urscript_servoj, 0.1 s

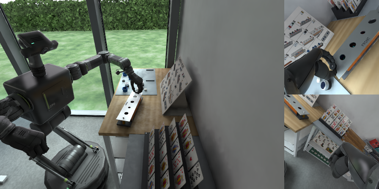R joints 121 93 -78 137 -83 80 -152, 343 -307 167, 0 0 -100, 94 33 0, 0, tips 21 44 80, 17 48 125, 6 43 74, -10 40 66, -22 39 59. L joints 103 83 -88 117 79 -60 23, 476 356 69, 0 0 -100, -97 24 0, 24, tips 15 -27 125, 24 -66 125, 7 -66 125, -10 -40 66, -22 -39 60. Torso joints 183. Base. Camera 837 -506 654, -29 78 -55, 94 33 -3
servoj([2.1065, 1.6313, -1.3627, 2.3967, -1.4399, 1.3985, -2.6590]) # right
rq_move(255) # right
set_thumb([0.021, 0.044, 0.080]) # right
set_index([0.017, 0.048, 0.125]) # right
set_middle([0.006, 0.043, 0.074]) # right
set_ring([-0.010, 0.040, 0.066]) # right
set_little([-0.022, 0.039, 0.059]) # right
servoj([1.7909, 1.4520, -1.5313, 2.0387, 1.3755, -1.0477, 0.4058]) # left
rq_move(192) # left
set_thumb([0.015, -0.027, 0.125]) # left
set_index([0.024, -0.066, 0.125]) # left
set_middle([0.007, -0.066, 0.125]) # left
set_ring([-0.010, -0.040, 0.066]) # left
set_little([-0.022, -0.039, 0.060]) # left
set_torso([0.183])
set_base([0.000, 0.000, 0.0000])

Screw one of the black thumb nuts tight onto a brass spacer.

set_middle([0.006, 0.043, 0.075]) # right
servoj([1.7839, 1.4538, -1.5271, 2.0150, 1.4342, -1.0268, 0.2982]) # left
rq_move(236) # left
set_thumb([0.017, -0.043, 0.120]) # left
set_index([0.023, -0.061, 0.123]) # left
set_middle([0.006, -0.060, 0.122]) # left
set_ring([-0.010, -0.040, 0.063]) # left
set_little([-0.021, -0.039, 0.058]) # left
set_base([0.000, 0.000, 0.0001])
